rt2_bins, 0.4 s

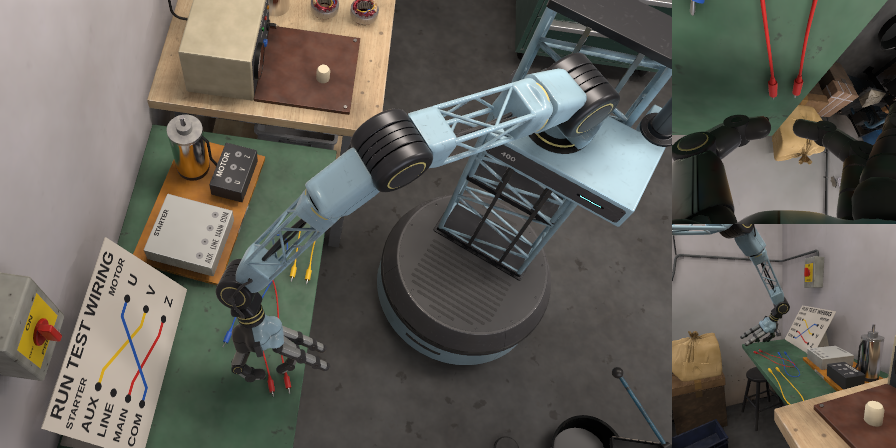R 820 -266 76, 27 48 -84, -70 69 17, 25, tips 0 -27 158, 30 124 157, 0 21 160, -30 124 157. Base. Camera 1131 -17 1690, -40 -19 -90, -53 84 6

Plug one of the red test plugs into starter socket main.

0 128 127 113 128 128 128 218 128 129 129 128 129 127 128 131 129 128 129 128 128 128 128
